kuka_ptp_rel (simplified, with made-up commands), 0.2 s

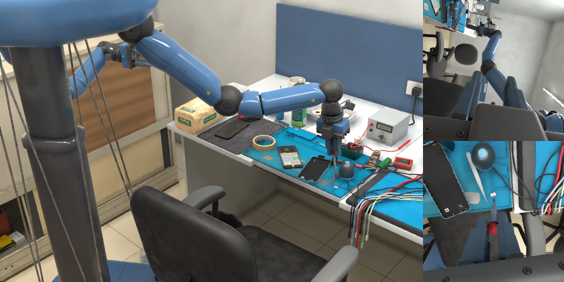R joints 82 41 60 3 -94 128, 177 -818 903, 6 -11 -99, -49 -87 6, 16. L joints -14 22 87 92 -96 19, 472 -113 1097, -35 -94 -1, -1 0 100, 35. Torso joints 686. Base. Camera -1325 -737 1774, 85 19 -49, 19 -98 -4

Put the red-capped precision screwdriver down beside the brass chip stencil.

R: PTP_REL {A1 -5.20, A2 -9.04, A3 14.77, A4 -6.08, A5 -1.34, A6 -6.85}
R: GRIP(6.0)
L: PTP_REL {A1 -0.04, A2 -0.09, A3 0.20, A4 -0.02, A5 0.03, A6 0.07}
